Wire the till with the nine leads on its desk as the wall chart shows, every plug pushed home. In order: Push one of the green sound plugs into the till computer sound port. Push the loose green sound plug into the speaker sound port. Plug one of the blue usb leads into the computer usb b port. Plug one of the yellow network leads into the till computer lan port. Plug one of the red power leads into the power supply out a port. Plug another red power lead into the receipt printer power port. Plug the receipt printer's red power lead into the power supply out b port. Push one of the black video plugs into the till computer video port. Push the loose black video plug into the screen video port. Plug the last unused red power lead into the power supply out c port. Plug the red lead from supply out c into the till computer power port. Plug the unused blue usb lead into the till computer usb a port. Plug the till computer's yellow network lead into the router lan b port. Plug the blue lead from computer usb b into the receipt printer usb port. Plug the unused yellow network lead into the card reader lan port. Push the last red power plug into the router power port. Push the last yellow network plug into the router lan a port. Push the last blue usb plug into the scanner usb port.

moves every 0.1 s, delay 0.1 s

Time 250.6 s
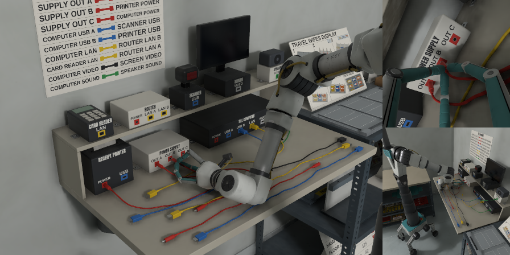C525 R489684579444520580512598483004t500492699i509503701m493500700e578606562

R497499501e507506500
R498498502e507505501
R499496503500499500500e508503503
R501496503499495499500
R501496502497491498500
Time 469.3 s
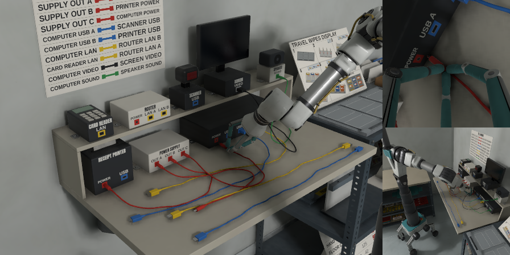C525 R533688614457577548551564443003t500489700i506503700m494503699e635575583

Ri499502500
hold
R501499498i498503500
R504499493i498504500
R507499486
R510499480i499505500
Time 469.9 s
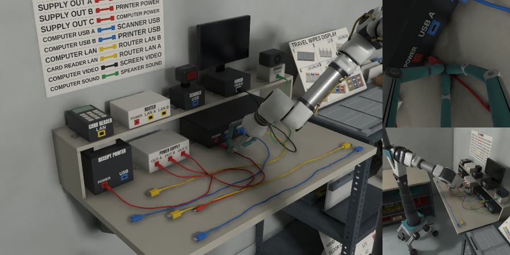C525 R533688613457577548551564443003t500489700i505503699m494502699e635575583

R511500478
R512500478i500504501
R511498478
R509492481i501504502
R507485486
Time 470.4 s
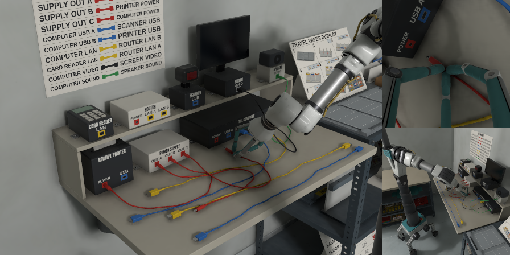C525 R538687603457577548551564443004t500489700i506505700m494503700e638574582

R504480492i501500501
R502479496i500497499
R500484498
R500491499i499498499
hold
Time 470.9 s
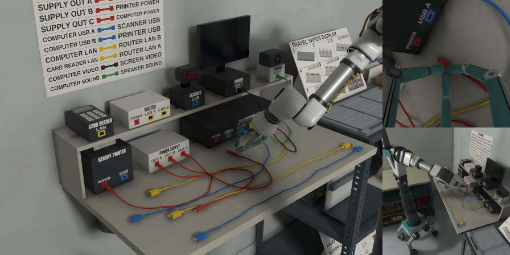C525 R539681601457577548551564443004t500489700i506504700m494503700e642572582

hold
hold
Rt500496500i503502500m496502500
Rt500483500i507504499m492504500
Rt500483500m493504500
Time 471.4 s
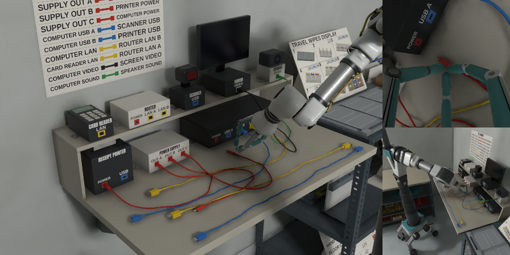C525 R539681601457577548551564443008t500487700i508505700m492504700e642572582

Rt500482500
Rt500485500
hold
hold
hold
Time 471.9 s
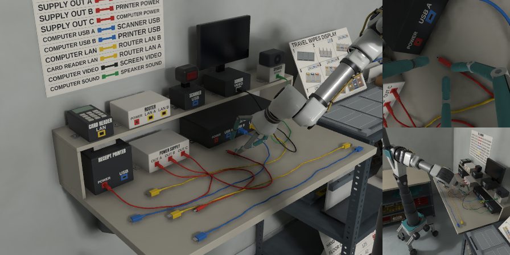C525 R539681601457577548551564443034t500460700i513508699m487508700e642572582

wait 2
R499498501497499496500
R498497503493498492500
R496496506487496486500
R495497507483495482500
R493496507480494480500
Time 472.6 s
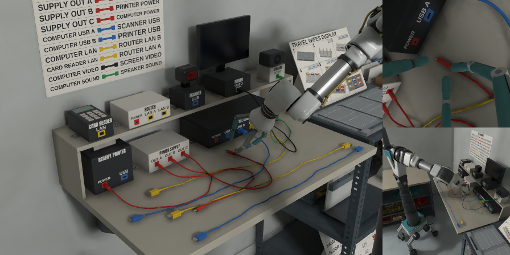C525 R539681603465585539559552439035t500460700i513508699m487508700e640570582

R493497506480494479500
R493497504481494480500
R494498503483495483500e458496505
R494501502487497487500e462498503
R495504503492498491500
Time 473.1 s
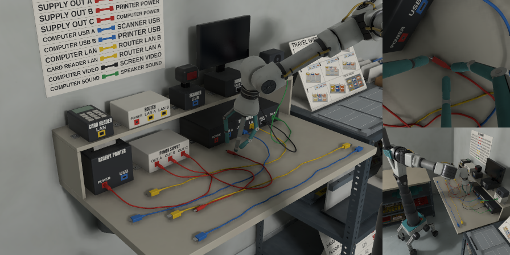C525 R537682604489599510574515435035t500460700i513508699m487508700e626568584

R497504501496499495500
R499502500
hold
hold
R502503498
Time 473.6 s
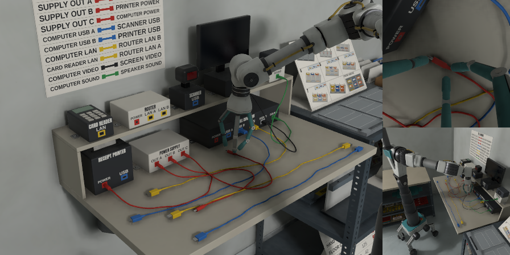C525 R536683605495600504576507435035t500460700i513508699m487508700e621569585

R502508498500499499500
R502510498
R501508498
R501506498
R501504498
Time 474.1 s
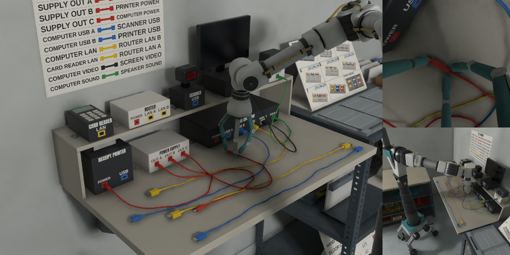C525 R537687605496600504577506436035t500460700i513508699m487508700e620570584

hold
Rt500501500
Rt500502500
hold
Rt500503499
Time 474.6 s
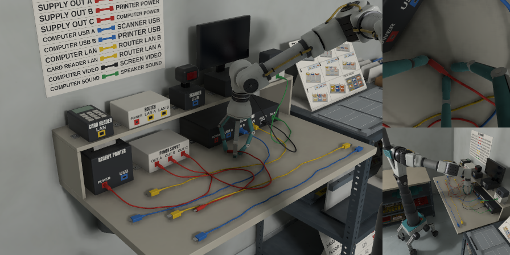C525 R537688605496600504577506436035t500459700i513508699m487508700e619570584

Rt500503499i494496500m506497500
Rm510494499
Rt500500501m514492499
Rt500497501m508495499
R500499499t500496501m499501500
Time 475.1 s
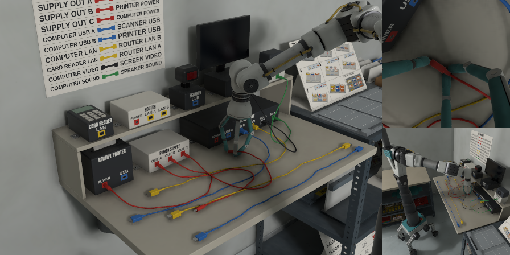C525 R537688605496600504577506436022t500462699i508504699m496502699e619570584

Rt500495501i499500500m495503500
hold
Rt500500501
Rt500503499
Ri499500501m498501501
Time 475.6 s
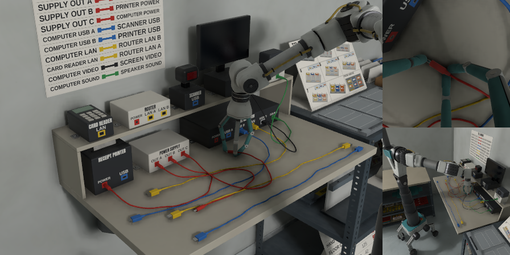C525 R537688605496600504577506436027t500457701i508504699m493504699e619570584

Rm498502501
Rt500501500i498500501m497502501
Rm498502500
Ri499500499
hold
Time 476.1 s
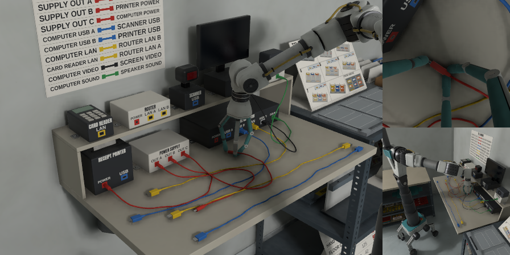C525 R537688605496600504577506436027t500460700i507504700m491506700e619570584

R501499498501500502500i501501499m501499500
R503498497504500505500m502498500
R504498497508500510500i501500500m503496500
R505498496512500514500m504496499
R506497495514500517500
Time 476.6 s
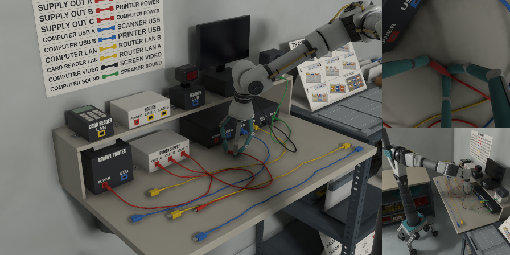C525 R537688605491599509576513436026t500460700i508505699m493504700e623570584

R505496494514500518500m501500500
R505497494514500518500m498502500
R504498494514500518500
R504498494514500518500m498502500
R504498494515499519500
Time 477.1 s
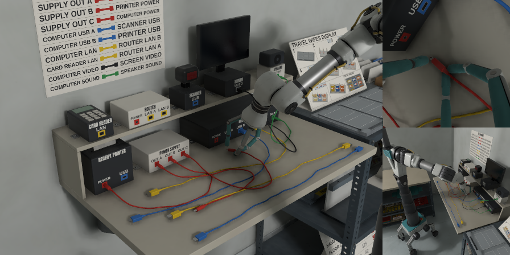C525 R537687605467590530568544442025t500460700i508505699m493503699e638571583

R505499494515499519500
R505500494515499519500
R503500494514499518500
R503500495514499518500
R502500495514499518500
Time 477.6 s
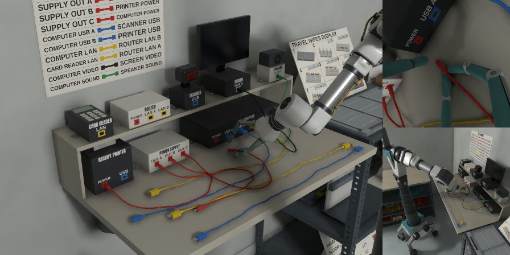C525 R538686604444566549551575457026t500460700i508505699m492504699e642575581

R502500495515499519500
R501499496512499515500
hold
hold
R501498499501500501500
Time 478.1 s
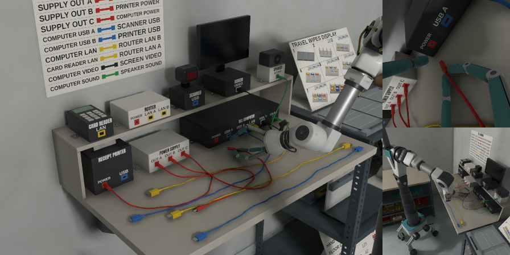C525 R538685604432545558534589471026t500460700i508505699m492504699e639581581

hold
hold
hold
Rt500509500
Rt500506501
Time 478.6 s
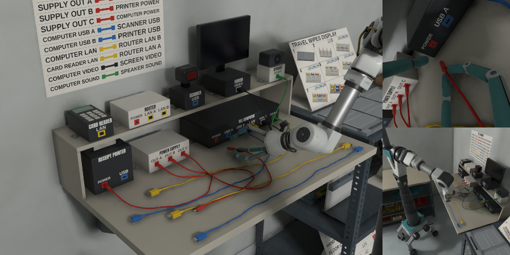C525 R538684604431544558534590472026t500460700i508505699m492504699e639582581

Rt500506501
Rt500506501
Rt500507500
Rt500508500
Rt500508500
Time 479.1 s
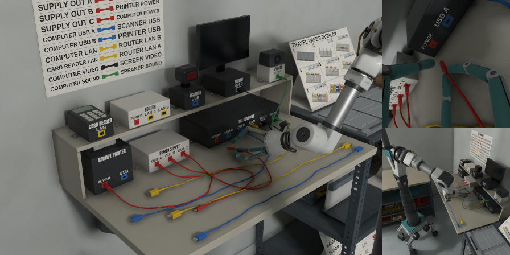C525 R538684604431544558534590472018t500473701i508505699m492504699e639582581

Rt500508500
Rt500508499
Rt500509499
Rt500507499
hold
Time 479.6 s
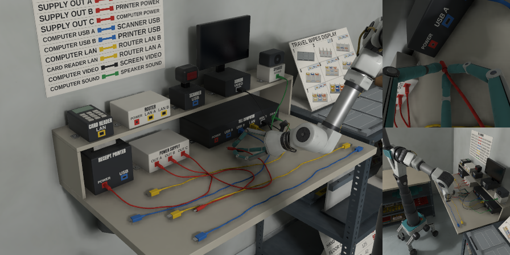C525 R538684604431544558534590472008t500488700i508505699m492504699e639582581

hold
Rt500503500i498499500m502499500
hold
hold
Rt500502500i496498500m503498500
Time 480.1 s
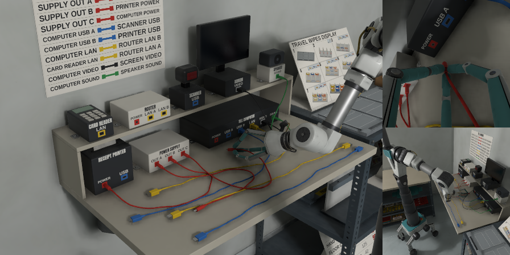C525 R538684604431544558534590472005t500490700i507504700m493504700e639582581

Rt500503499i495497499m505497499
Rt500504499i493495499m506496499
Rt500505498i493495498m507495498
Rt500505498i492495497m508495497
Rt500506497i493496496m507496496
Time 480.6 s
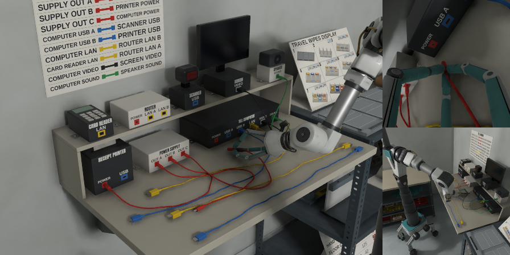C525 R538684604431544558534590472003t500491700i506503701m494503701e639582581

hold
hold
hold
hold
R502490497
R504483495
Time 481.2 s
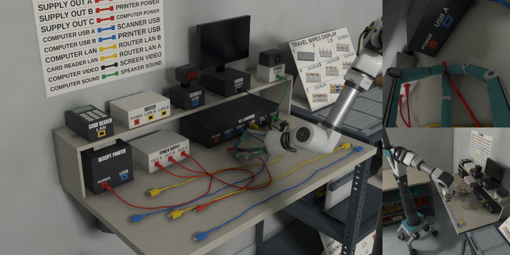C525 R538684604431544558534590472003t500491699i506504700m494504700e639582581

R509477491
R513478487
R514483487
R512488489
R507493492
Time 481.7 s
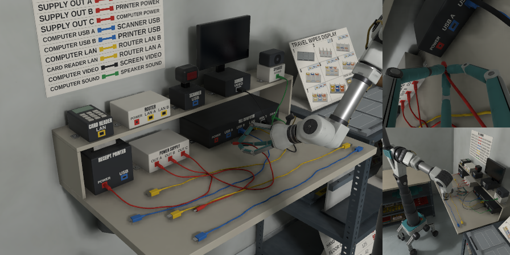C525 R543676600431544558534590472003t500491699i506504700m494504700e645576580

hold
hold
R501498499
hold
hold
hold
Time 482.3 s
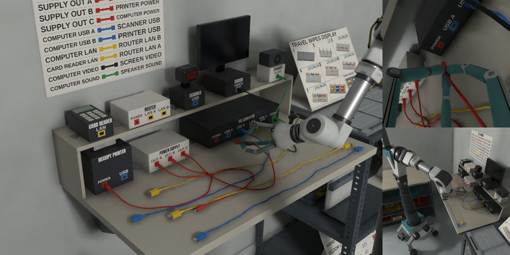C525 R543676599431544558534590472003t500491699i506504700m494504700e646575580

R496501501502503502500
R492505503505506505500e479517502
R486509506508510508500
R482510508510512509500
R481512509510512509500
